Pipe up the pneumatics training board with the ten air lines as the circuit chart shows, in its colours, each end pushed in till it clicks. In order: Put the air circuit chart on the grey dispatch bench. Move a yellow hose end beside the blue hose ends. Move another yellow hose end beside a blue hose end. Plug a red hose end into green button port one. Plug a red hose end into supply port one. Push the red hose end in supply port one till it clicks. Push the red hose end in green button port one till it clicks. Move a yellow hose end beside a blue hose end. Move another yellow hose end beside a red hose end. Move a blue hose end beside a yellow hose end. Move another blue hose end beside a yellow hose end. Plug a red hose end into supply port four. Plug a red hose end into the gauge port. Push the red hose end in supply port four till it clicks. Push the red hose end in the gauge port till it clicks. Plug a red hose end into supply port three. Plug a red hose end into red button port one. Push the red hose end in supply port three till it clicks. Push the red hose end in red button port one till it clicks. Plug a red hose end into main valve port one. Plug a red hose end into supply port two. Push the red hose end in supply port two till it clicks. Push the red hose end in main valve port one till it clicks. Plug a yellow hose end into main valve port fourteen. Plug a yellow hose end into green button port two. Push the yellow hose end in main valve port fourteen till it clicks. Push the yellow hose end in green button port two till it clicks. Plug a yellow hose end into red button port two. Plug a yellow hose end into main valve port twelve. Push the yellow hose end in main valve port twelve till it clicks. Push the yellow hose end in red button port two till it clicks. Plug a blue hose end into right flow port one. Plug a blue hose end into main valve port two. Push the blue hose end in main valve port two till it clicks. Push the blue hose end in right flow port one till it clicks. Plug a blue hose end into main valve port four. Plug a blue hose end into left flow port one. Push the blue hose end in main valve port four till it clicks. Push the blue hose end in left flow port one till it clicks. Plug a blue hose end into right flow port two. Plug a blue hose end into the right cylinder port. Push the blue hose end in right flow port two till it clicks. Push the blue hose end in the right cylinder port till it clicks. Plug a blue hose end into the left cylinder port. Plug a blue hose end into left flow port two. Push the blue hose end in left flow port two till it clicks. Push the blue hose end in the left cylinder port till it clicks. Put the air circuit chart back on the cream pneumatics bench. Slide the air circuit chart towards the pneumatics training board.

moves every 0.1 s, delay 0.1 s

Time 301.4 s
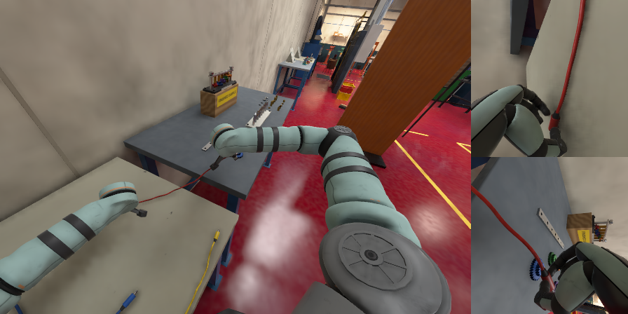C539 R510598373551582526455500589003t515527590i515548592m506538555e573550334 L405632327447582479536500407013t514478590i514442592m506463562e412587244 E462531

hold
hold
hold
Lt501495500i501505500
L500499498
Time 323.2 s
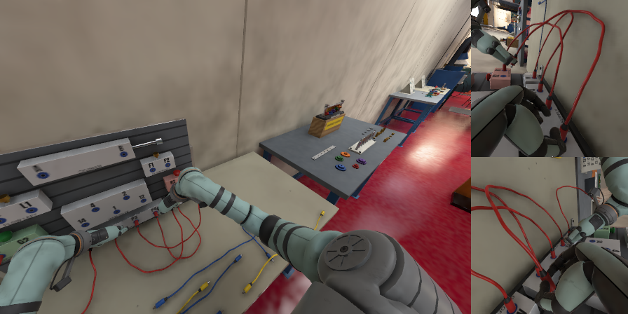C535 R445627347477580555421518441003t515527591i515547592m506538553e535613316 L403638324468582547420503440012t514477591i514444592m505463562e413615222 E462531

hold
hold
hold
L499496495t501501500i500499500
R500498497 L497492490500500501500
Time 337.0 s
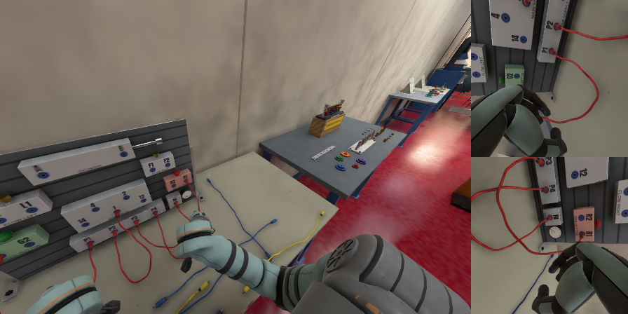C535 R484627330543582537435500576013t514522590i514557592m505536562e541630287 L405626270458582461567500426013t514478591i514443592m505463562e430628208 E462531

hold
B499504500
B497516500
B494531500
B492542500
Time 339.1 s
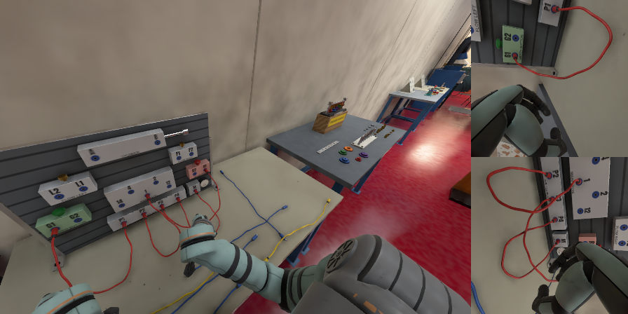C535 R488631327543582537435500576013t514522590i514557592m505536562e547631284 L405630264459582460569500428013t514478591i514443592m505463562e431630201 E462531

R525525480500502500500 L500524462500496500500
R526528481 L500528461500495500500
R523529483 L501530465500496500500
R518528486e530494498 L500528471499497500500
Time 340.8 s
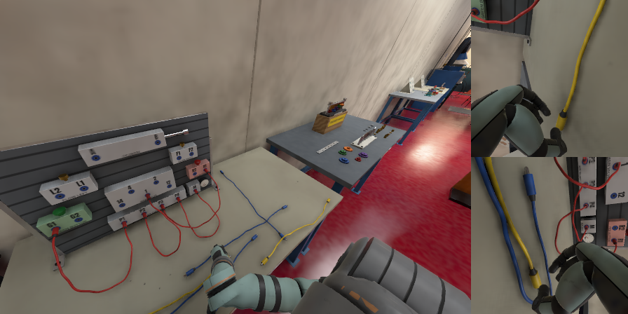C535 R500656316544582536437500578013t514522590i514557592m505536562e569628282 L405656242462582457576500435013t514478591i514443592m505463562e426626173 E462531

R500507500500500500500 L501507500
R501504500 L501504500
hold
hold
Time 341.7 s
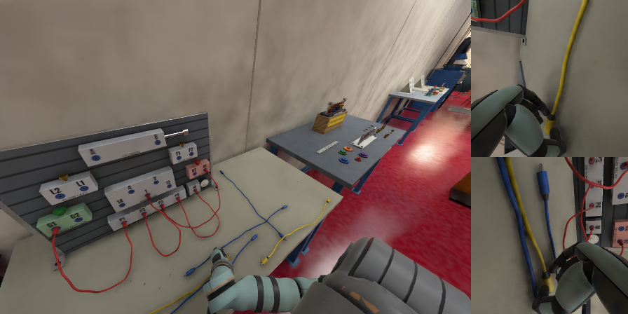C535 R500659316544582536437500577010t514523590i515555592m505536562e570628282 L405659243462582457576500435010t514476590i514445592m505463562e425625173 E462531

Ri500495500 Li501505500
Rt500502500i500495500 L501499500i500505500
Ri501495500 Lt500499500i500505500
Rt500502500i501495500 Lt500498500i500505500
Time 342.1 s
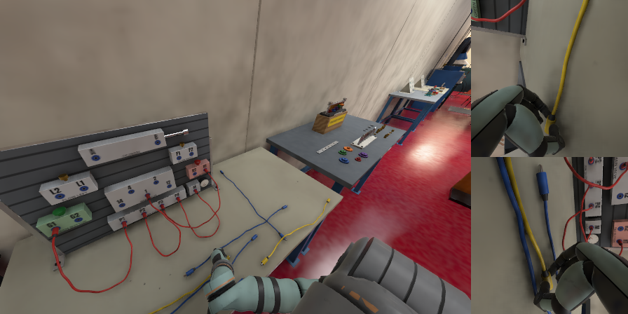C535 R501659316544582536437500577004t515527591i515550592m505536562e570628282 L405659243462582457576500435005t514473591i515449592m505463562e425625173 E462531

Rt500499499i500498498 Lt500502500i500501500
Rt500503498i500496497m500500498 L500499499t501499498i501502498m500500499
Rt501506496i501494495m500500497 Lt501495497i501505497m500500497
Ri501494497 Lt501493497i501506497
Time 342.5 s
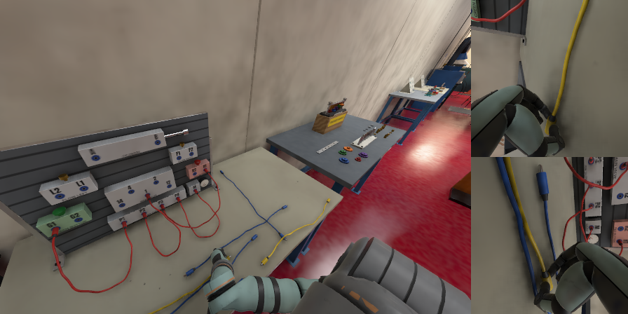C535 R501659316544582536437500577003t515526590i515548591m505536561e570628282 L405659242462582457576500435004t515474590i516451591m505463561e425625173 E462531

R501497500t501508497i501493497m500500497 L501497500t500497499i500503499m500500497
R501495500m500500497 L501494500t500498500m500500497
R500492500 L500491499
R499490500i502492496m500500497 L500490499m500500497
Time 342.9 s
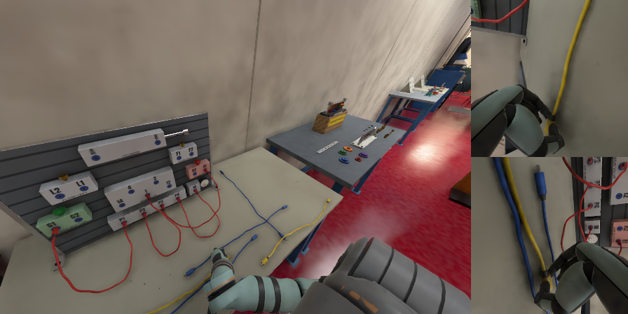C535 R501657316544582536437500577003t515527590i515548592m505537557e570628281 L405657242462582457575500434004t515473590i515451591m505463557e426626173 E462531

R500490500 L501491499t500497499
R500492500 L501492500
Rm500500498
hold
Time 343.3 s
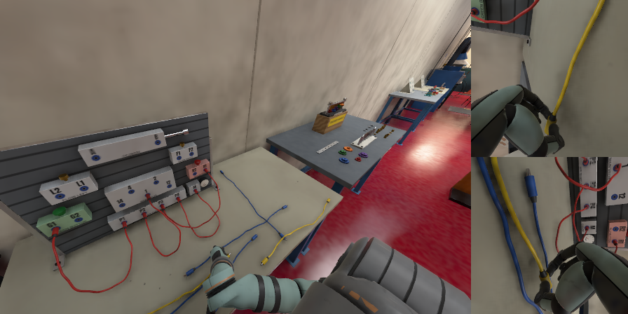C535 R500655316544582536437500577003t515527590i517547592m505537554e569629281 L405655243462582457576500434004t515473590i515451591m505463555e427626173 E462531

hold
Rm500501499
R500498500 L500498500500501500500
R497495501500497500500 L500495503500503500500
R493491502499494500500e498497512 L499491506500507499500
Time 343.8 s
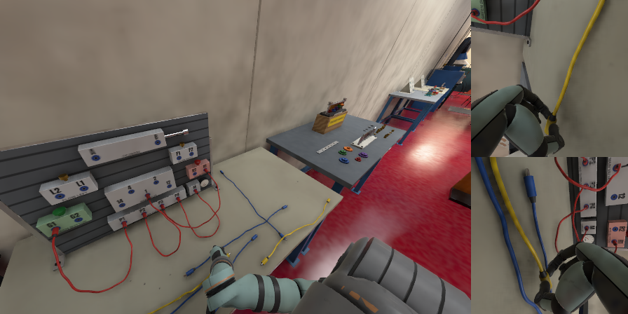C535 R500654317544582537435500576003t515527590i517547592m505537553e569628281 L405654243462582458574500433004t515473590i515451591m505463555e426626173 E462531

R486486504498489499500 L497486512499513498500
R480482506498485499500 L496481518499518498500e469487506
R477478507498482499500 L495478522499521498500
R475475508497480499500 L494476524499524497500t500496499i500504499
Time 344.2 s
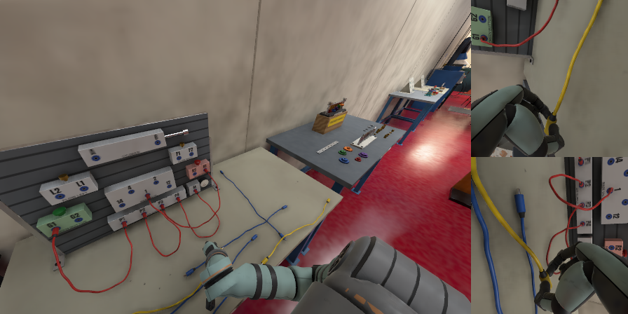C535 R491647319537582543421503561003t515527590i517547592m505537553e565627291 L403647251454582467555497416003t515473590i515451591m505463555e414621176 E462531

R474475509497479499500 L493475524498525497500i501504499m500499499
R474475509497479499500e486486534 L494474524498525497500t501495498i501505498
R474475508497479498500e484484534 L494474524498525498500t501494497i501506497m500499498
R474475508498479498500e484483532 L494474524498525498500t501493497i501507497
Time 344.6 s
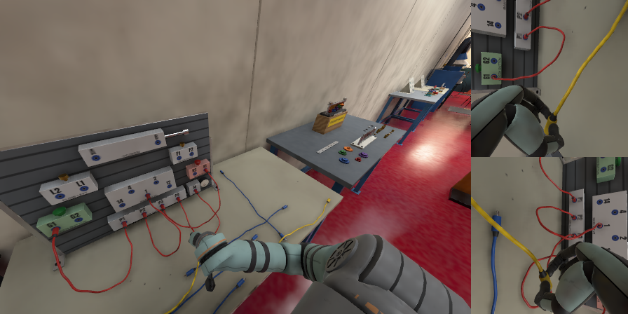C535 R479636323524583549406508532003t515527590i517547592m505537553e559621305 L400637262447583483519492402003t515472590i515452592m505462554e398609180 E462531

R474475509498480498500e483481531 L493475524498524497500
R475475509498480498500 L493475524498524498500
R474475509498479498500 L493474524498525498500i502507496
R474474509498479498500 L493474524497525498500
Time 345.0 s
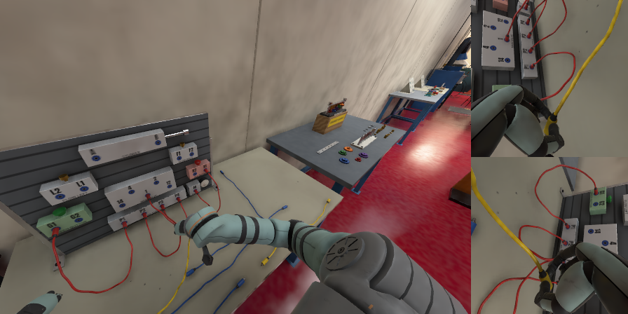C535 R468627327513584553401512505003t515527590i517547592m505537553e553615315 L397628272446584497487488402003t515472590i515452592m505462553e390599184 E462531

R475474509498479498500 L493474525497525499500
R475475509499480498500 L493475524498525500500
R477477509499481498500t502508497i500493496 L494476522498523500500
R480480507499483498500 L495478520498520499500
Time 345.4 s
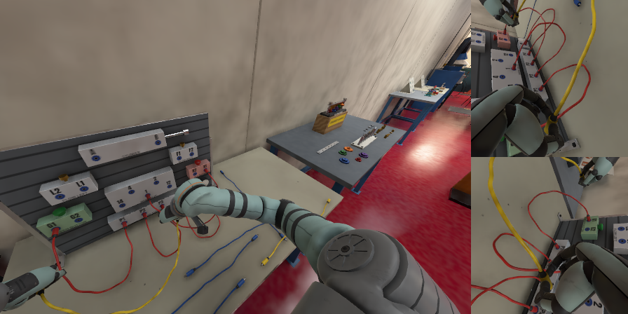C535 R456617331500585553405516474003t515527590i517547592m505538553e545604325 L394617283448585513452484414003t515472590i517452592m505462553e382587189 E462531

R485484505499488499500 L496484515499515499500
R491489503500492499500 L498489509499509500500
R496494501500496500500 L500493504500504500500
L501497500t501495498i499505497
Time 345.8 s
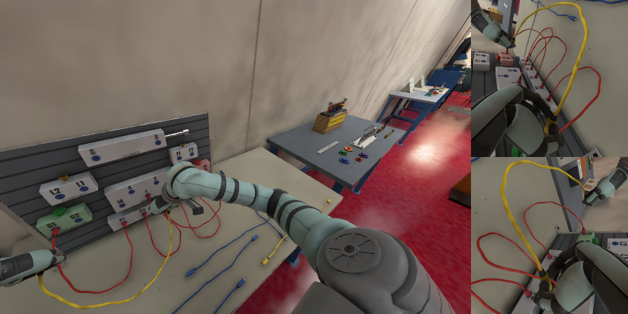C535 R450612333493585552411518458003t516527591i516547592m505538553e539597330 L393611290452585521436483426003t515472590i517452592m505462553e380581195 E462531

Lt501497499i499503498
L501499499500500500500m500501501
hold
hold
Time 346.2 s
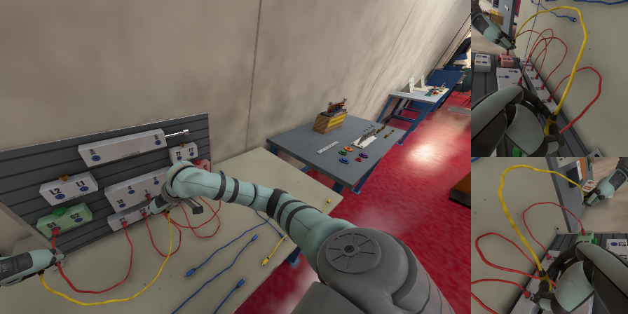C535 R450612333492585552411517458003t516527591i516547592m505538553e539597330 L392612290453585522435483426003t515473590i515451592m505463554e380581195 E462531

hold
R502499500
hold
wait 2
R495500498500499500500t502514493i502489493 L498496500500502501500t500495498i501505497m500500501
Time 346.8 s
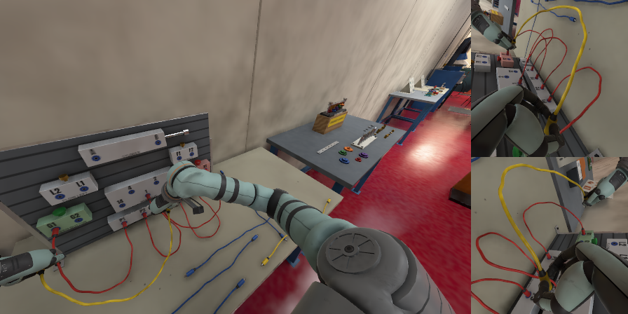C535 R450612333492585552411517458003t516526591i516547592m505537553e539598330 L392612290453585522435483426003t515473590i515451592m505463554e380581195 E462531

R488501497500498499500t502520488i503484488 L495492502501503501500t501492496i502508495
R479502495500496499500i504483488 L491488503502505501500m500499500
R471503493499495500500t502521487i504482488e472502493 L488485504502507502500t501491496i502509495m500499499
R464504492499494500500e467501491 L486482505502508503500
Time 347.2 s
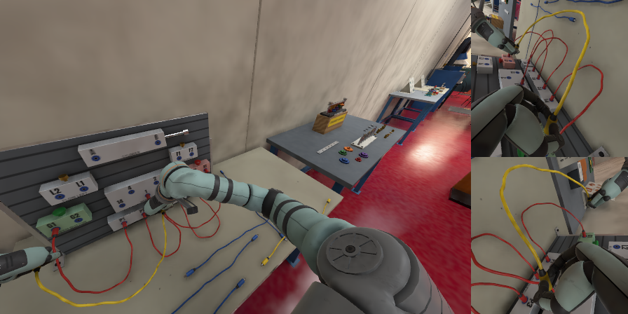C535 R444613332492586551412518455003t516527591i515547592m505537553e534597329 L390609291453584525432483428003t515472590i516452591m505463555e379579195 E462531

R461504492499493500500e464497491 L485482506502508503500
R461504492499493500500 L485486507502507502500
R462505493499494500500 L487490508502506502500m500500499
R466506497499494500500 L489497509502505501500t501489495i500511494
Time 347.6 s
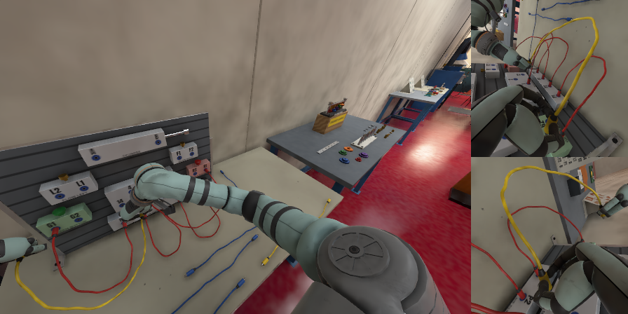C535 R425616329488587548418518446003t517527591i515547593m505538553e515595324 L382602294453582534424482437003t515472590i518452591m505462554e379576197 E462531

R471507502499495500500 L491502511501503501500t501490496i500510495
R478509508500496501500 L492504511t501489495i500511494
R485509512500498501500 L494505510t501490496i500510494
R492506511500499501500 L497504507501501501500t502492496
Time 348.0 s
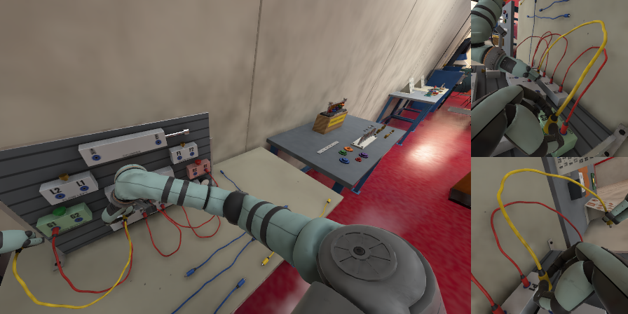C535 R413620331485588546422518440003t517527591i515547593m505537553e506592321 L378603299454581536422483440002t514472590i520453592m505462553e380578201 E462531

R496503508500499501500 L499502504
L500500501t503491496i502509495
hold
Rt501521486i504481486
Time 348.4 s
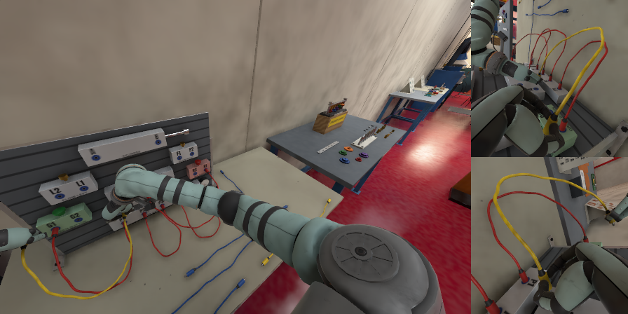C535 R411622333484588545423518439003t517527591i515547593m505537553e505591320 L377605301454580538421483441003t516472590i517452592m505462553e380579202 E462531

hold
hold
hold
R501498500
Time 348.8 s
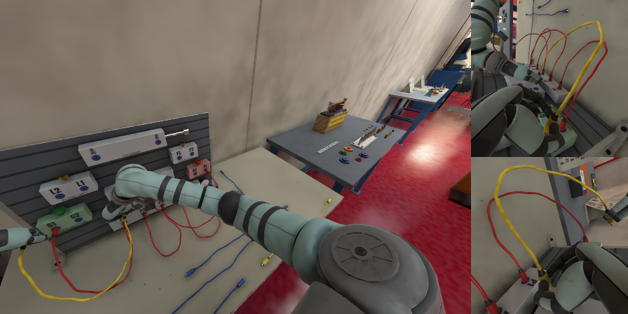C535 R411622333484588545422517439003t517527591i516547593m505538553e505591320 L377605301454580538421483441003t516472590i518452592m505462553e380579202 E462531

hold
R502497500
hold
hold
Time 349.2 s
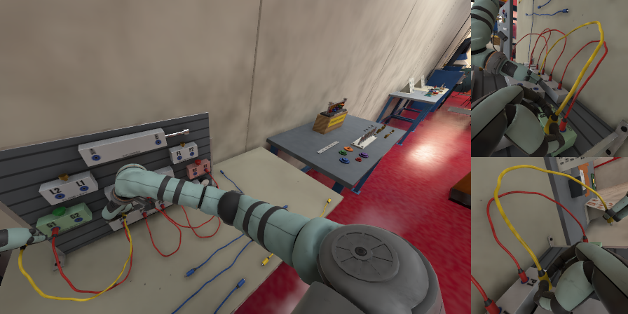C535 R411622334484588545422517439003t517527591i516547593m505538553e505591320 L377605301454580538421483441003t516472590i518452592m505462553e380579202 E462531

hold
R499498503499499498500
R496498507497498497500
R495498509497499498500 L501498500
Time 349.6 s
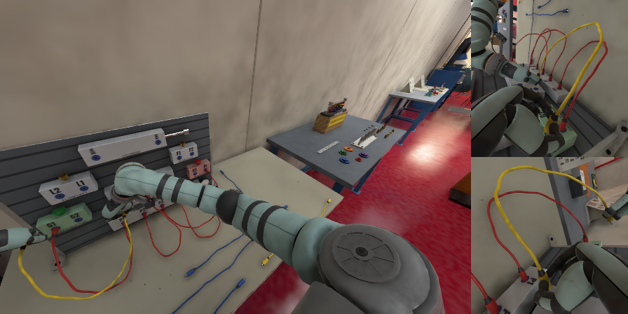C535 R410622335486589543424518438003t517527591i516547593m505537553e503588320 L377605301454580538421482441003t516472590i518452592m505462553e380579202 E462531

R495497509497499498500
R496497509
R498498508
R499498506
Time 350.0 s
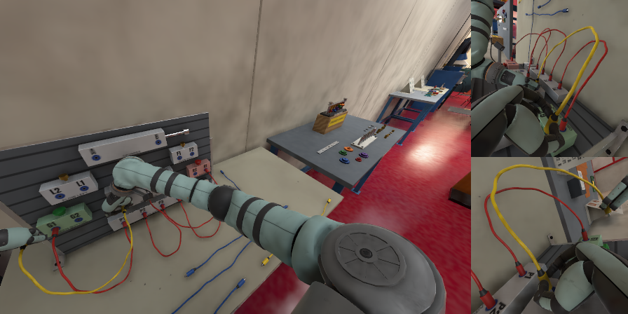C535 R408622339487591540425518436003t517527591i516547593m505538553e499585319 L377605301454580538421483441003t516472590i518452592m505462553e380579202 E462531

R499499506
R500499506
hold
hold
